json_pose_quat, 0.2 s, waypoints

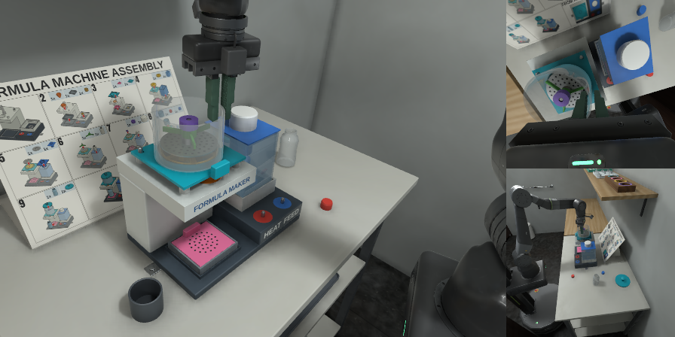R 565 62 277, 0 0 -100, -48 -88 0, 13. Base. Camera 286 524 516, 34 -77 -54, -88 -46 9
{"arm": {"position": [0.565, 0.062, 0.277], "rotation": [0.000, -0.969, 0.248, -0.001], "gripper": 0.013}, "base": [0.000, 0.000, 0.000]}

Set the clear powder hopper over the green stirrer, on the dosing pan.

{"arm": {"position": [0.565, 0.062, 0.276], "rotation": [0.001, -0.969, 0.248, -0.002], "gripper": 0.018}}
